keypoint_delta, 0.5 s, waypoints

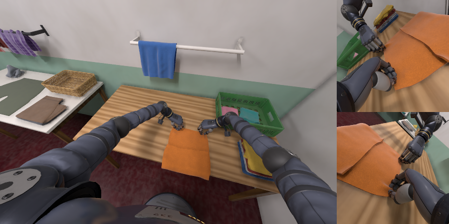R 252 697 423, -4 100 1, -97 -4 24, 5, tips 16 40 122, 21 59 124, 4 60 124, -12 58 122, -28 60 109. L 63 699 464, 4 100 0, -97 4 24, 0, tips 16 -45 120, 21 -56 123, 4 -58 123, -12 -57 121, -28 -59 110. Base. Head 14 48. Camera 714, 0 74 67, 100 0 0

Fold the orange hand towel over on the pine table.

R500504500495500500504500498t500509497i499493498m500498499r500498500l501498500 L499501501501500500501500500t500496499i500505500m500502501r500503501l500502500 B500500500 E499500
